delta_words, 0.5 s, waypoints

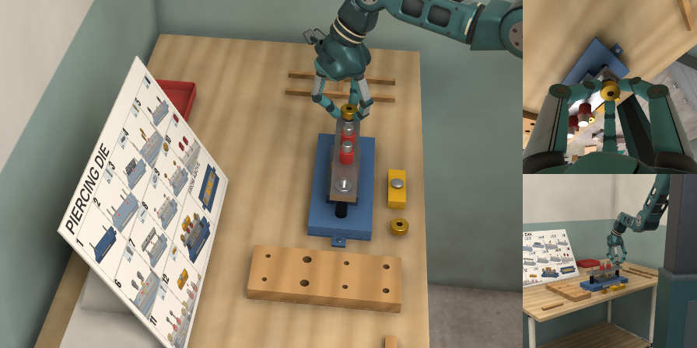R 165 934 1261, 17 99 1, 98 -17 11, 30, tips 0 -23 152, 21 12 152, -20 12 152. Base. Camera 1849, 0 66 76, 100 0 0

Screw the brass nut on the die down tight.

R right 2 up 2 away 2 tipaway 1 ccw 68 open 17t500490500i506503500m493503500 B500500500
